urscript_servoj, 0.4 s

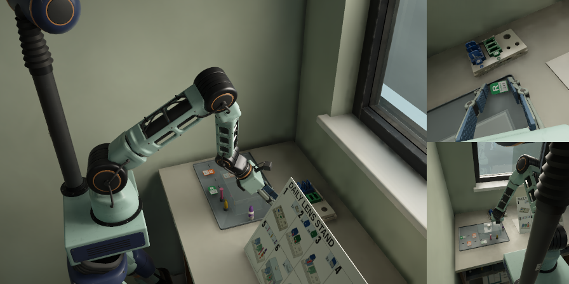R joints 8 53 26 121 46 -41 144, 569 76 30, 59 -11 -80, -18 -98 0, 54. Torso joints 385. Base. Camera 63 -978 1110, 22 79 -58, 96 -29 -4
servoj([0.1325, 0.9211, 0.4559, 2.1165, 0.7987, -0.7106, 2.5208])
rq_move(155)
set_torso([0.385])
set_base([0.000, 0.000, 0.0000])

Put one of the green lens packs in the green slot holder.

rq_move(179)
